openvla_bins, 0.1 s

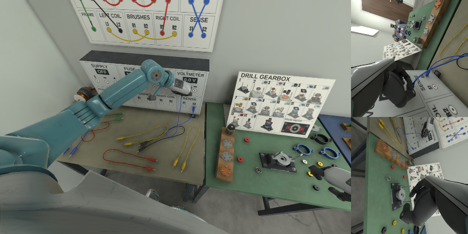R 468 209 418, 35 44 83, -47 -68 56, 11, tips 18 28 106, 17 66 108, 6 43 74. L 36 -111 649, 9 11 99, -99 -12 10, 0, tips 17 -40 104, 20 -49 106, 7 -43 71. Base. Head 21 51. Camera 618, 0 -64 -77

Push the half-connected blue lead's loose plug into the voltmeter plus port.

128 128 128 128 128 128 30 128 128 128 128 128 128 128 128 128 128 126 129 128 129 129 0 128 127 128 128 128 128 128 128 128 128 128 128 128 128
